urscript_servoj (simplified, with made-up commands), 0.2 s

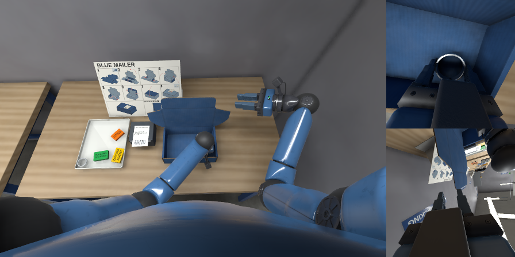R joints 26 11 105 73 -102 113, 525 -200 308, 35 87 -34, -93 37 0, 32. L joints -41 9 80 -8 -80 42, 436 -58 20, 21 0 -98, 0 -100 0, 71. Torso joints 819. Base. Head -2 61. Camera 96 -3 876, 48 -2 -88, -3 -100 0
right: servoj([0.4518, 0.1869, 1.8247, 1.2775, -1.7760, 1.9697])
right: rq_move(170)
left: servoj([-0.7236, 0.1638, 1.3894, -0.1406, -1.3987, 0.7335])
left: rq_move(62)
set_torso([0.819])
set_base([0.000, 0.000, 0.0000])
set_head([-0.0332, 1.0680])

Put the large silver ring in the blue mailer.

left: rq_move(22)
set_base([0.000, 0.000, 0.0001])
set_head([-0.0345, 1.0680])
